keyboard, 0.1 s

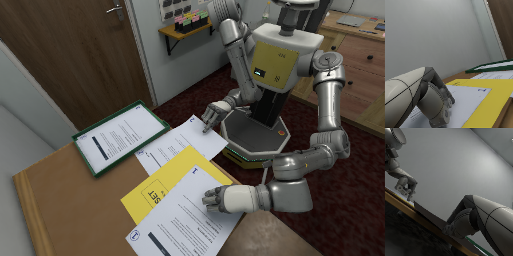R 35 533 444, -60 56 -58, -40 -83 -39, 0, tips 17 44 136, 18 58 136, 7 49 68, -11 47 60. L 24 536 184, -64 74 22, 77 58 28, 0, tips 23 -48 87, 20 -45 132, 6 -47 80, -11 -43 72. Base. Camera 556, -3 76 65, 100 4 0

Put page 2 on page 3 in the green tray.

R> d1 r3 e1 l1
